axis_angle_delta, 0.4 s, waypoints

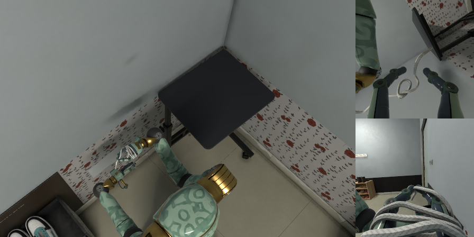R 369 24 1054, 3 98 17, 100 -3 0, 0, tips 0 -5 98, 0 5 99. L 389 -33 849, 0 -100 0, 60 0 -80, 24, tips 0 18 96, 0 -17 97. Camera -98 225 2291, 32 -34 -88, -68 -73 4

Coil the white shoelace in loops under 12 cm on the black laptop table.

right thumb: 0.0 1.6 -0.9; index: 0.0 -2.2 -1.3
left position: 0.0 -0.4 0.0; gripper: 1.4; thumb: 0.0 -0.5 0.0; index: 0.0 0.5 0.0
